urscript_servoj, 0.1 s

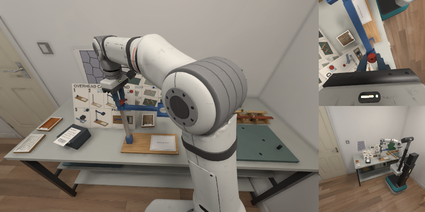R joints -42 15 79 0 85 150, 440 345 317, 0 0 -100, -95 31 0, 27. Torso joints 367. Base. Head 2 38. Camera 10 153 632, 79 3 -62, 4 -100 0
servoj([-0.7376, 0.2679, 1.3871, -0.0017, 1.4889, 2.6236])
rq_move(192)
set_torso([0.367])
set_base([0.000, 0.000, 0.0000])
set_head([0.0357, 0.6630])

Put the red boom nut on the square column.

servoj([-0.7401, 0.2681, 1.3899, -0.0010, 1.4864, 2.8965])
rq_move(255)
set_head([0.0368, 0.6631])
